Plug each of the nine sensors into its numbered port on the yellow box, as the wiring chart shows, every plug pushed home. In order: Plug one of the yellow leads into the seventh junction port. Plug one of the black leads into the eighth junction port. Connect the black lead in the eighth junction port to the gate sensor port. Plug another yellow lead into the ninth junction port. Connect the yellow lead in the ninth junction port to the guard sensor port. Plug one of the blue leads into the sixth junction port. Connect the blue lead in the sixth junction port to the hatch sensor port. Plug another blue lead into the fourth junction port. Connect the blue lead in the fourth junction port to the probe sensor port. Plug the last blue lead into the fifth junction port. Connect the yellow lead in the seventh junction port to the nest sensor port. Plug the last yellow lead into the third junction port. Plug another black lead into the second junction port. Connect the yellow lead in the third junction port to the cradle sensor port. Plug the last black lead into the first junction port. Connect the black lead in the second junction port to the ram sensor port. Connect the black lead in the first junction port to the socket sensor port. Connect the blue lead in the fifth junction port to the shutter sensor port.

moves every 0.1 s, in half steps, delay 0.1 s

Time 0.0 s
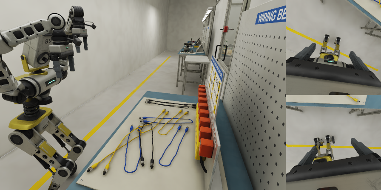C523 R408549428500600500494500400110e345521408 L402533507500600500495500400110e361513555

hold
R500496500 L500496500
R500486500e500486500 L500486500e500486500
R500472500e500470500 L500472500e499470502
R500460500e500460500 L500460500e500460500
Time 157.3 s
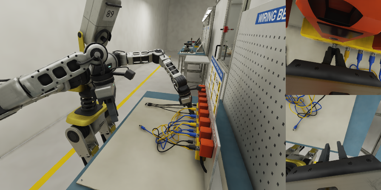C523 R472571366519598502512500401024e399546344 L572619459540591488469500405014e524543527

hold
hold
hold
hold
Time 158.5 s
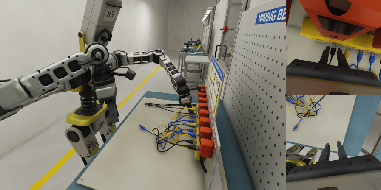C523 R473571366519598502512500401024e399546344 L571619459541590487469500405028e524543528

hold
L499496502
L492476504
L484454510500494500500
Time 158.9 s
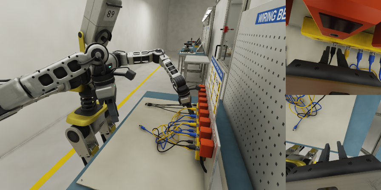C523 R473571366519598502512500401024e399546344 L571619459541590487469500405024e524543528

L480442529500474500500
L481444546500452500500
L481468551500436500500e494470504
L483492547499428502500e498480487
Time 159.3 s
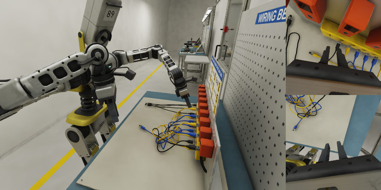C523 R472571366519598502512500401024e399546344 L566607468543590500500500400024e522534533

L484508541501424503500e502494475
L484512541502424501500
L483514539500424500500
L483512539500424500500
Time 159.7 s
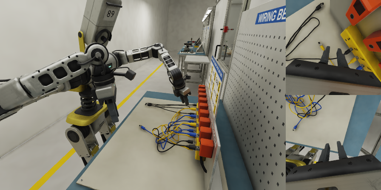C523 R473571366519598502512500401024e399546344 L563608475538590520548500412024e522534529

L482512536500424500500
L482512536500428500500
L484510530500440500500
L487508521500454500500
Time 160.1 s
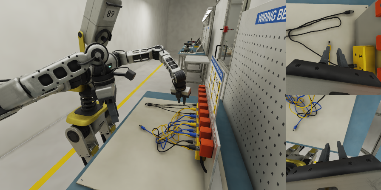C523 R473571366519598502512500401024e399546344 L559611483522591537586500450024e523537526

L492504510500474500500
hold
L500500500
hold
L500506500
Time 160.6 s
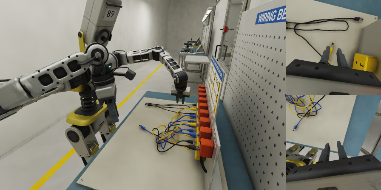C523 R473571366519598502512500401024e399546344 L558612485515591540593500465024e523538526

L500534500
L500566500
L500580500
L500576500
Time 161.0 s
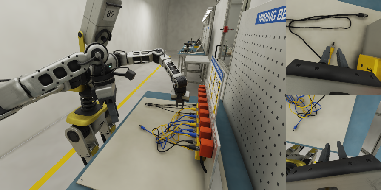C523 R473571366519598502512500401024e399546344 L558621485515591540593500464024e524542525

L499560502
L499540502500502500500
L500520500
hold
